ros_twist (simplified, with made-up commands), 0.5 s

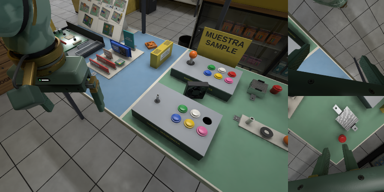R 535 -543 182, 1 1 -100, 94 34 2, 28. L 350 159 202, 0 0 -100, 0 100 0, 110. Base. Camera 164 0 464, 63 0 -77, 0 -100 0

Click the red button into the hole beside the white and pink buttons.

right_twist: {linear: {x: 0.027, y: -0.020, z: -0.097}, angular: {x: 0.00, y: 0.00, z: 0.00}}
right_gripper: {position: 0.028}
left_twist: {linear: {x: 0.000, y: 0.000, z: 0.000}, angular: {x: 0.00, y: 0.00, z: 0.00}}
left_gripper: {position: 0.110}
cmd_vel: {linear: {x: 0.000, y: 0.000}, angular: {z: 0.000}}
